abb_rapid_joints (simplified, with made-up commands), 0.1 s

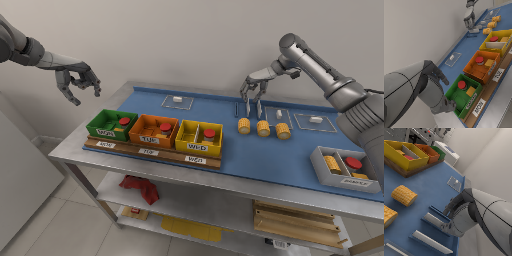R joints 70 45 -41 57 103 -83 -56, 779 -264 83, 1 6 -100, 21 98 6, 20, tips 15 32 135, 26 68 135, 7 69 135, -11 43 71. L joints 84 94 -69 123 99 -54 16, 586 325 214, 0 0 -100, -82 58 0, 28, tips 14 -20 134, 16 -82 135, 7 -47 80, -11 -44 71. Torso joints 632. Base. Head 0 42. Camera 140 1 487, 74 0 -67, 0 -100 0
T_ROB_R: MoveAbsJ [70.4,45.3,-41.2,57.2,103.0,-82.7,-55.9], v10, fine, tool0;
T_ROB_R: g_MoveTo 20.1;
T_ROB_R: Set_thumb [15.5,32.2,134.6];
T_ROB_R: Set_index [26.1,68.2,135.2];
T_ROB_R: Set_middle [6.5,68.8,135.2];
T_ROB_R: Set_ring [-10.8,43.1,71.3];
T_ROB_L: MoveAbsJ [83.7,93.8,-68.9,122.6,99.1,-54.3,15.7], v10, fine, tool0;
T_ROB_L: g_MoveTo 28.3;
T_ROB_L: Set_thumb [13.6,-20.1,133.7];
T_ROB_L: Set_index [16.4,-82.0,135.3];
T_ROB_L: Set_middle [7.1,-47.1,80.2];
T_ROB_L: Set_ring [-10.9,-43.6,71.1];
Set_torso [632.2];
Set_base [0.0,0.0,0.0];
Set_head [-0.1,41.9];

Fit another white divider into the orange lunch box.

T_ROB_R: MoveAbsJ [70.3,45.2,-41.4,57.1,102.6,-82.4,-56.0], v30, fine, tool0;
T_ROB_R: Set_thumb [16.0,32.1,134.6];
T_ROB_R: Set_index [26.0,68.2,135.2];
T_ROB_R: Set_middle [6.5,68.9,135.2];
T_ROB_R: Set_ring [-10.7,43.0,71.2];
T_ROB_L: MoveAbsJ [83.7,93.8,-68.9,122.6,99.2,-54.3,15.6], v10, fine, tool0;
T_ROB_L: g_MoveTo 28.2;
T_ROB_L: Set_thumb [13.9,-20.0,133.8];
T_ROB_L: Set_index [16.4,-81.5,135.3];
T_ROB_L: Set_middle [7.1,-47.2,79.5];
T_ROB_L: Set_ring [-10.9,-43.5,71.2];
Set_base [0.1,0.1,0.0];
